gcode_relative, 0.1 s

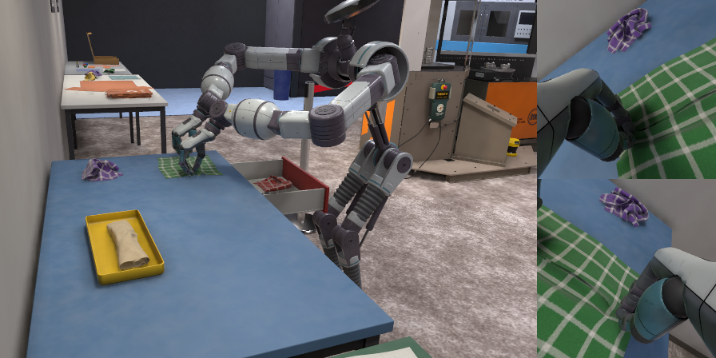R 796 -131 869, 2 -1 -100, 100 3 2, 0, tips 19 48 151, 29 58 153, 6 56 152. L 809 86 870, 1 0 -100, -100 -3 -1, 0, tips 22 -51 151, 29 -69 154, 5 -66 153. Base. Camera 1183 1773 1433, -36 -87 -33, -93 37 4

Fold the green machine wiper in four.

T1 G91 G1 X0.1 Y-0.2 Z1.5
T2 G91 G1 X0.3 Y0.1 Z1.5
